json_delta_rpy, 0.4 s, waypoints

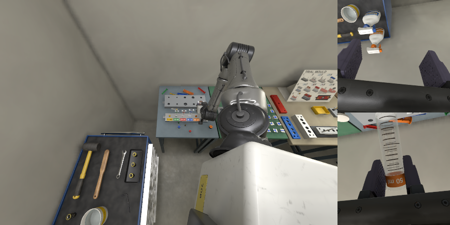R 108 -590 216, 28 -75 -60, 94 35 1, 30. L 338 487 673, 0 0 -100, 0 100 0, 94. Base. Head -71 60. Camera 182 -63 921, 16 -48 -86, -95 -32 0

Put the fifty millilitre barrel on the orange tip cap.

{"right": {"position": {"x": -6.0, "y": -0.9, "z": -47.4}, "rotation": {"roll": -1.7, "pitch": -0.3, "yaw": -1.8}, "grip": 0.23}, "left": {"position": {"x": 0.0, "y": 0.1, "z": -0.1}}, "head": {"pan": 0.1, "tilt": 0.0}}
